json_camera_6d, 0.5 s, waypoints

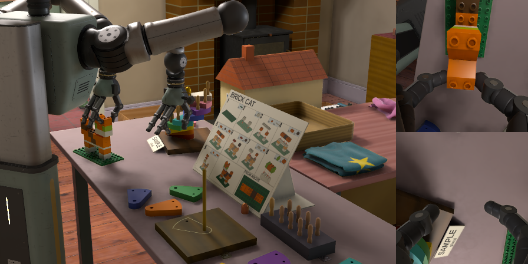R -75 -16 1993, 0 95 32, -73 22 -65, 54, tips 0 -37 145, 23 103 129, 0 35 146, -23 102 129. L -317 -45 2003, -6 95 31, 75 -16 65, 26, tips 0 22 143, 23 -78 145, 0 -22 145, -23 -81 144. Base. Camera 757, -1 -95 -32
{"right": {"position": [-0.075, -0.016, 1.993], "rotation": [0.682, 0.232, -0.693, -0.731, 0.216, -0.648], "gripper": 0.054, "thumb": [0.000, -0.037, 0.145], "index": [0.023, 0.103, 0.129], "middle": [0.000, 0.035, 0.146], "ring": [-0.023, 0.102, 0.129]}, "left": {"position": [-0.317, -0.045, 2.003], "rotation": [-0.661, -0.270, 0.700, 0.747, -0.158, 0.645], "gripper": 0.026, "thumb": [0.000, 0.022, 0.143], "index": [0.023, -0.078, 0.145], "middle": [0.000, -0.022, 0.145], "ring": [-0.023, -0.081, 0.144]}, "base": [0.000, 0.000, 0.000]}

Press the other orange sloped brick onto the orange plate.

{"right": {"position": [-0.075, -0.016, 1.992], "rotation": [0.682, 0.235, -0.693, -0.731, 0.215, -0.647], "gripper": 0.055, "thumb": [0.000, -0.037, 0.145], "index": [0.023, 0.103, 0.129], "middle": [0.000, 0.036, 0.146], "ring": [-0.023, 0.102, 0.130]}, "left": {"position": [-0.318, -0.049, 2.002], "rotation": [-0.666, -0.261, 0.699, 0.744, -0.160, 0.649], "gripper": 0.040, "thumb": [0.000, 0.031, 0.144], "index": [0.023, -0.086, 0.141], "middle": [0.000, -0.031, 0.145], "ring": [-0.023, -0.089, 0.140]}, "base": [0.000, 0.000, 0.000]}
